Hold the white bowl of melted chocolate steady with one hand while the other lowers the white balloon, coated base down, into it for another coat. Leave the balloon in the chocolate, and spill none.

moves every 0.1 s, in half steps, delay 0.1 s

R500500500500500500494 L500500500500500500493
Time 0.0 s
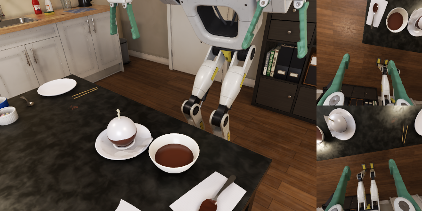C531 R462562484500600500424500564124e443473553 L573555397500600500424500564124e636470430

R500508486494496503500e502494502 L490514497500496502500
R500522464485492506480e501492506 L473534493499490506478
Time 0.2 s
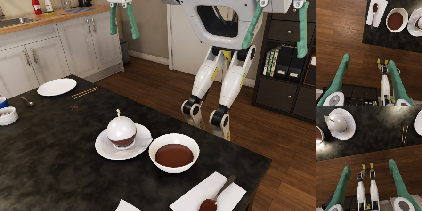C531 R462562484500600500424500564124e443473553 L573555397500600500424500564124e636470430

R498538435473484511500e494508501 L451560488497484512500
R496554411460478517480e482532496 L433584484496478518481
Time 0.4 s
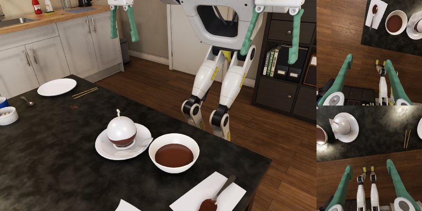C531 R462565479497600493421502561105e444472553 L569560396497600500420498560102e636472429

R498562397453474519500e475546493 L422598481495476522500
R499564393451474518482e475554489 L420602480495474524477
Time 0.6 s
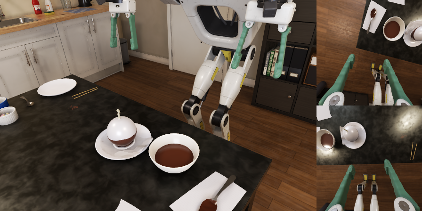C531 R462571469492597477415505553092e442475552 L562570394491600498416494553089e634477426

R499562393449474520500 L422600481495472524500
R498564395449472520481 L424602479495472524478
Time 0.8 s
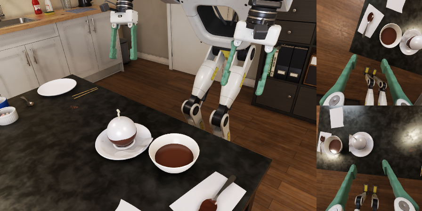C531 R462578457488591460410508543079e440481551 L553581392484599495412488545073e632484422

R498562397449472520500e471586491 L426600477495474524500e481566478
R496564401451474518500e475592493 L430600480495474524500e476564481
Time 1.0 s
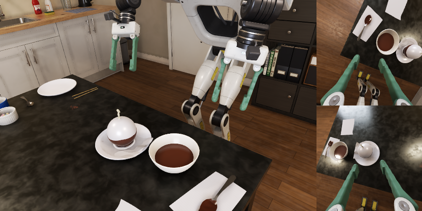C531 R462585446487581443406507532066e438489549 L545592390477597491409482536058e630491419

R497560409453476519490e479598491 L436596480493476521488e482574482
R496556419456478517500e483598494 L444588479494478519500e490594481
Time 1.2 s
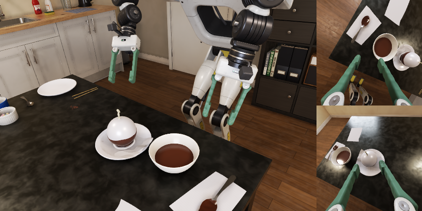C531 R462592435488570430403506522063e436498547 L538603387471595488407475528055e626498417

R496546435464482514493e493584493 L458574483496482518491e502594486
R495534455475486511500e495570495 L471556487496486514500e505578495
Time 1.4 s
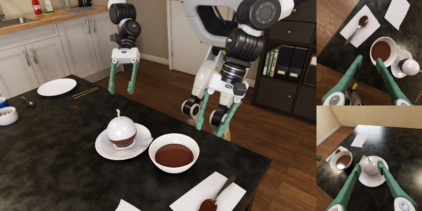C531 R461598427490559420401503514053e434508545 L532612385467593484407470521043e624507415

R497520471483492506500e494556503 L485534490497492508500e504548498
R497512488e493542507 L493516495
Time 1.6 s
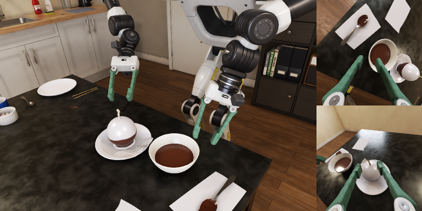C531 R461601423492552415400500510051e434515545 L529617384464591481407467517041e624516414

Re495520505
R500504500
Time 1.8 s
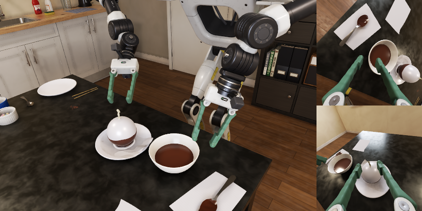C531 R461601422492550414400500509051e434520545 L529618384463591481407466517041e624518414

hold
hold
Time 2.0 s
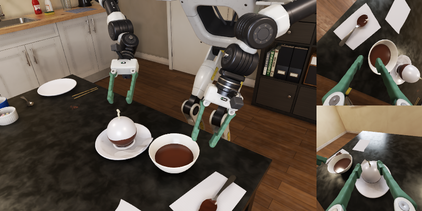C531 R461602422492550414400500509051e433521545 L529618384463591481407466517041e624519414

L500502500
R499506492 L496510500
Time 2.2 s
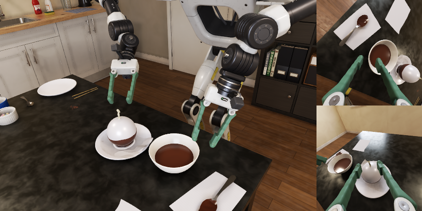C531 R461602422492550414400500509051e433521545 L529618384463591481407466517041e624519414

R499518478 L489526495
R498528468500500500486 L483540490500500500492
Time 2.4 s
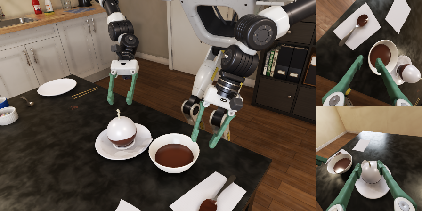C531 R461602420492550414400500509051e434521545 L528620384463591481407466517041e624519414

R494534465 L483544490
R496528469500500500479 L485538492500500502489
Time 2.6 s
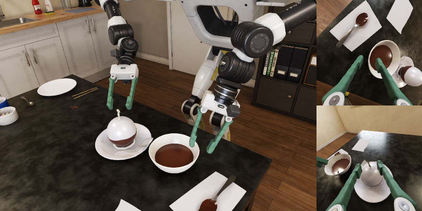C531 R460606416492550414400500509051e436524542 L526625382463591481407466517038e621522414

R499520478 L489528495
R500510486 L492516497
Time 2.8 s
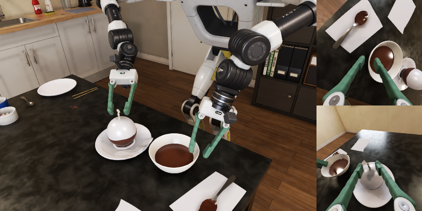C531 R460609413492550414400500509033e438527540 L525629381463591481408466517030e619524414

hold
L500502500
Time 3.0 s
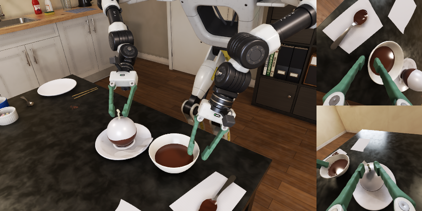C531 R460610412492550414400500509030e439529539 L524630381463591481408466517030e617526414

R502500500498500500470 L500500500500500500470
hold
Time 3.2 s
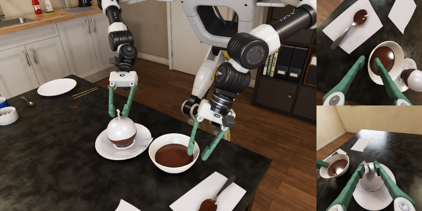C531 R460610412492550414400500509027e439529539 L524630381463591481408466517027e617526414

L500500500
hold
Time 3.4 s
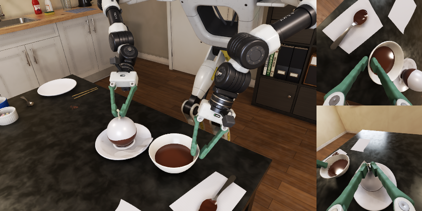C531 R460610412492550414400500509008e439529539 L524630381463591481408465517004e617526414

hold
hold
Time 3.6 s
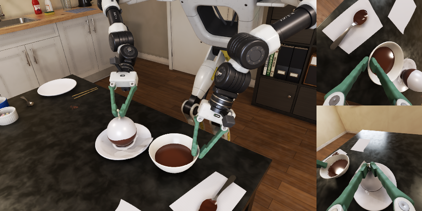C531 R460610412492550414400500509007e439529539 L524630381462591481408465517003e617526414

R500496500
R500482500e498480502
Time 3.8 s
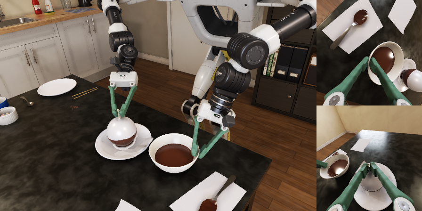C531 R460610412492550414400500509006e439529539 L524630381463591481408465516003e617526414

R500462500e496466502
R506438497e496458500
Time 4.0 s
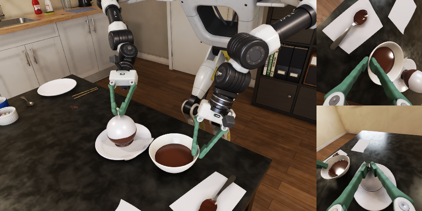C531 R460609412492549413400500509006e439528539 L524630381463591481408465516003e617526414

R511424493e496450503
R517430490502500500500e502454498
